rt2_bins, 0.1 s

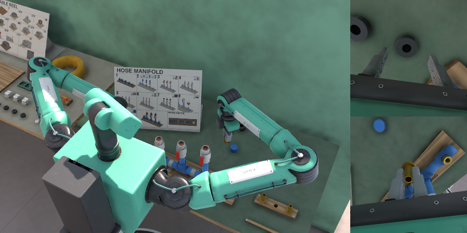R 475 -245 207, 0 0 -100, -67 -75 0, 14. L 373 227 51, 0 1 -100, 50 -87 -1, 72. Base. Camera -547 -646 1443, 59 37 -71, 49 -87 -5

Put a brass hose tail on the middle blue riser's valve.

0 118 143 134 128 128 128 255 128 128 128 128 128 128 89 128 128 128
